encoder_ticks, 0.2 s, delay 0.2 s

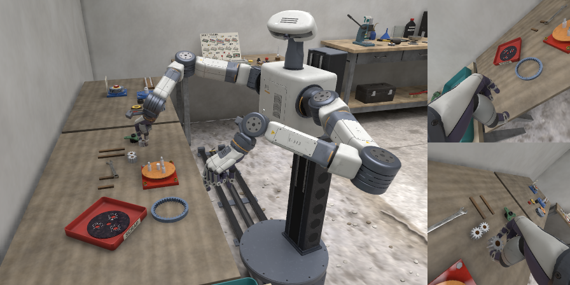R joints 103 33 -115 88 -108 95 -51, 611 -269 101, 0 0 -100, 26 -96 0, 18, tips 15 24 124, 15 70 125, 6 45 63, -10 43 56, -22 42 51. L joints 63 72 -54 126 65 -75 42, 495 276 164, 0 -1 -100, -98 18 0, 32, tips 15 -15 124, 15 -79 125, 6 -43 74, -10 -41 66, -21 -39 60. Torso joints 610. Base. Camera 834 1022 705, -36 -83 -44, -92 40 -1
3219,2425,736,3049,823,3132,1463,18,15,24,124,15,70,125,6,45,63,-10,43,56,-22,42,51,2770,2864,1429,3479,2789,1200,2527,32,15,-15,124,15,-79,125,6,-43,74,-10,-41,66,-21,-39,60,610,0,0,2048

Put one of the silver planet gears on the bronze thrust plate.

3244,2390,746,3218,763,3071,1394,4,16,41,120,17,55,121,6,46,62,-10,43,56,-21,42,52,2768,2865,1428,3481,2787,1203,2528,32,15,-15,124,15,-80,125,6,-43,73,-10,-41,66,-21,-39,60,612,0,0,2048
